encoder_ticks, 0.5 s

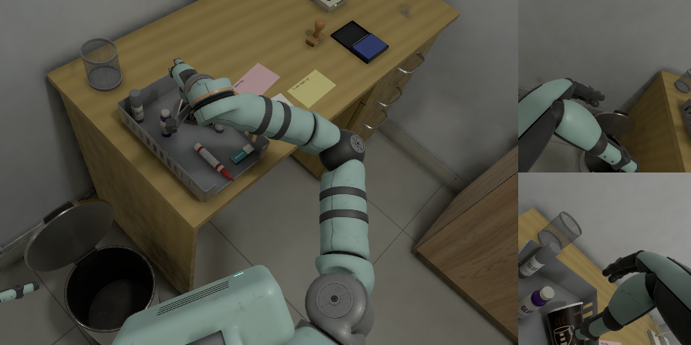R joints 96 79 -37 105 82 -111 91, 699 -332 900, 27 -21 -94, 91 -27 32, 74, tips 12 -4 105, 18 83 106, 3 82 106. L joints 121 88 -46 128 118 -89 156, 538 116 984, 18 -80 -58, -85 -42 32, 81, tips 13 10 103, 18 -89 104, 3 -89 105. Torso joints 22. Camera 241 57 1583, 27 -46 -85, -70 -69 15
3141,2942,1624,3239,2976,784,3080,74,12,-4,105,18,83,106,3,82,106,3420,3047,1524,3500,3390,1033,3820,81,13,10,103,18,-89,104,3,-89,105,22

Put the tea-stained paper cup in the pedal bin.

3186,2894,1548,3204,3013,562,3389,74,12,-4,105,18,83,106,3,83,106,3420,3047,1524,3500,3390,1033,3820,81,13,10,103,18,-89,104,3,-89,105,22
